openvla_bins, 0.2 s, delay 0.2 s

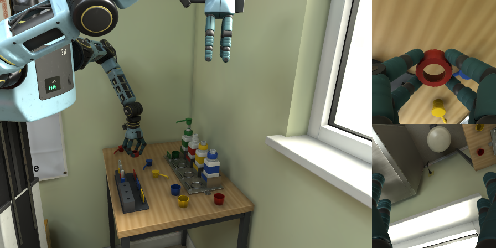R 71 -165 650, -4 95 31, 8 -30 95, 112, tips 19 -66 131, 19 66 131, -19 66 131, -19 -66 131. L -255 141 1370, -3 95 32, 71 -20 68, 23, tips 19 20 130, 19 -19 130, -19 -21 130, -19 21 130. Base. Camera 642, 4 -95 -31

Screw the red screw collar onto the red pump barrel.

128 128 128 128 128 128 255 128 128 128 128 128 128 128 128 128 128 128 128 168 111 127 130 69 109 15 128 128 128 128 128 128 128 128 128 128 127 127 128 128 128
